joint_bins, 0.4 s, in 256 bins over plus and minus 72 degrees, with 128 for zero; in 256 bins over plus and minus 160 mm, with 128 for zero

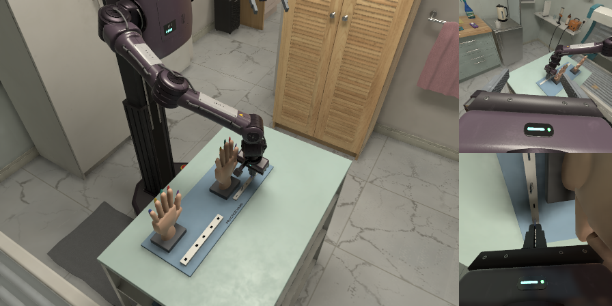R joints 71 20 -105 47 -59 17 33, 560 -143 50, -9 26 -96, -99 3 10, 2. L joints -37 67 71 143 -56 19 -82, 416 218 518, 64 -65 -41, -69 -72 5, 110. Torso joints 917. Base. Camera 968 -987 1107, -36 60 -71, 86 52 0

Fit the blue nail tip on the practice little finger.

132 132 131 135 124 126 130 0 128 128 128 128 128 128 128 255 128 128 128 128
